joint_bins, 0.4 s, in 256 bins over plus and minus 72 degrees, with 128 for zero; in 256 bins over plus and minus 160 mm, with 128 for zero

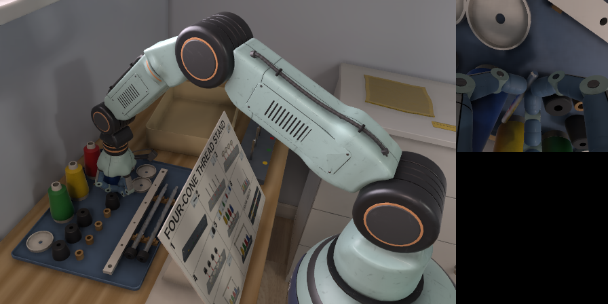R joints 17 57 76 1 38 -109, 578 -182 29, 5 -3 -100, -3 100 -3, 3, tips 0 -15 132, 7 4 132, -5 4 133. Torso joints 305. Base. Camera 185 462 751, 13 -78 -61, -96 -24 10

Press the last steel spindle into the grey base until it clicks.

128 123 130 128 131 128 0 128 128 128 128 128 128 128 128 128 128 128 128 128
